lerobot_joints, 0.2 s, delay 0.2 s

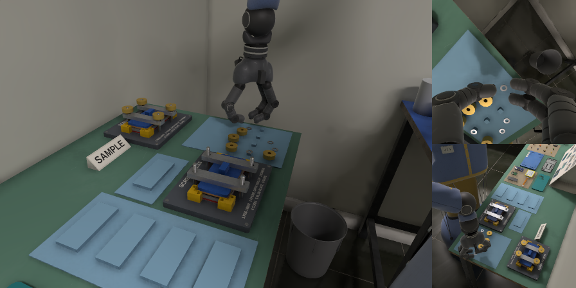R joints 117 26 -126 114 -59 13 -90, 692 -102 825, 0 0 -100, -10 -100 0, 22, tips 0 -25 159, 15 20 160, -15 20 160. Torso joints 562. Camera 114 341 1157, 75 -44 -50, -49 -87 4
{"j1.pos": 117.4, "j2.pos": 25.8, "j3.pos": -126.0, "j4.pos": 114.0, "j5.pos": -59.4, "j6.pos": 13.2, "j7.pos": -90.3, "grip.pos": 15, "thumb_x.pos": 0.0, "thumb_y.pos": -25.1, "thumb_z.pos": 158.8, "index_x.pos": 15.2, "index_y.pos": 19.7, "index_z.pos": 160.4, "middle_x.pos": -15.2, "middle_y.pos": 19.5, "middle_z.pos": 160.3, "t1.pos": 562.1}

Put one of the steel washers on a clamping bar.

{"j1.pos": 117.2, "j2.pos": 25.8, "j3.pos": -126.0, "j4.pos": 114.1, "j5.pos": -59.3, "j6.pos": 13.0, "j7.pos": -90.3, "grip.pos": 11, "thumb_x.pos": 0.0, "thumb_y.pos": -21.4, "thumb_z.pos": 158.0, "index_x.pos": 15.2, "index_y.pos": 17.7, "index_z.pos": 159.9, "middle_x.pos": -15.2, "middle_y.pos": 17.4, "middle_z.pos": 159.6, "t1.pos": 562.3}
